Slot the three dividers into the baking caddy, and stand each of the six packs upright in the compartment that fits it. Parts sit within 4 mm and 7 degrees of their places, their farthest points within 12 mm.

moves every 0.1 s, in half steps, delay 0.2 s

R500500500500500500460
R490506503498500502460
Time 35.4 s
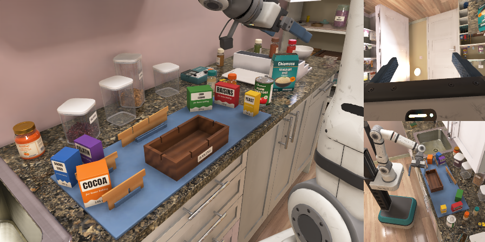C529 R567536421582548530462506592110e551473322

R475514507495498507460
R450528517489496511500
R425544524482494518500
R405554531479492523500
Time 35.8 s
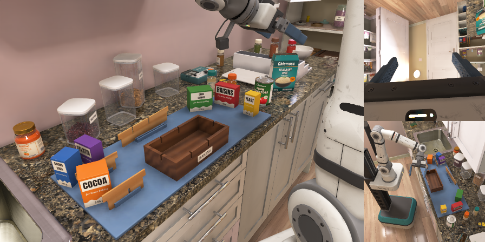C529 R563538422581551530461507592110e550473323

R397558532479490525460
R397558530479488527460
R397558530479488527460
R397558532479488527460
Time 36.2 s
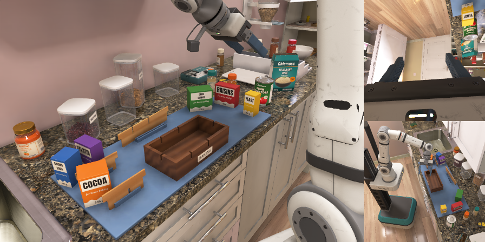C529 R544549428570567525454514588080e544475334

R395558532479488527460
R395556532481486527461
R395556532484486528500
R395556530484486528500
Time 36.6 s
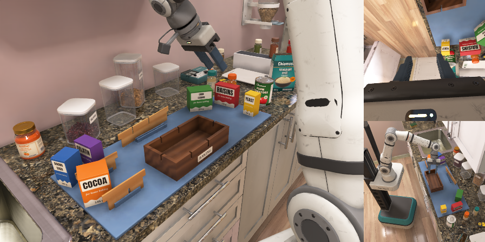C529 R522562434554582519445517581044e536480346

R395556530484486528500
R395554532484486528500
R395554532484484530500
R395554532486484530500
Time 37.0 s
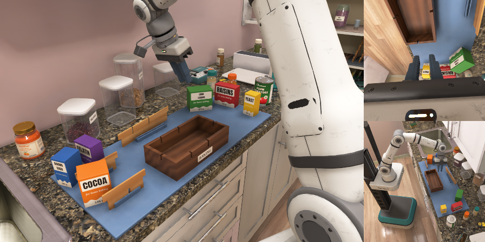C529 R500573440535593513434515573018e527487357

R395554530488484530500
R397554530488486528500
R403556529490486528500
R425550524493490523500
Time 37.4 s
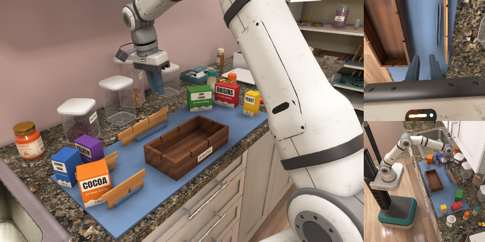C529 R478585446514599505424508564018e519496368

R455540514496494515500
R481524507
R494510501500498502500
R500500500
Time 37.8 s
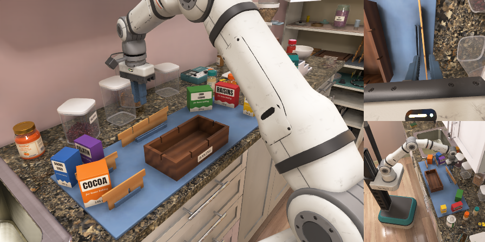C529 R464595450501600500419501559018e513506376

hold
hold
hold
R502512500
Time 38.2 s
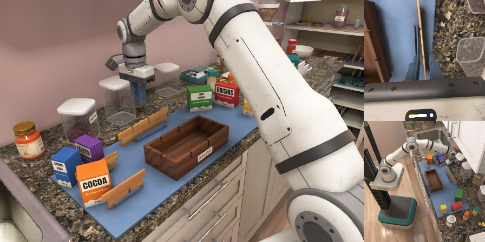C529 R464595451500600500419500559018e512507377

R504526499498500500500
R506546501
R506560501498502500500
R506566501
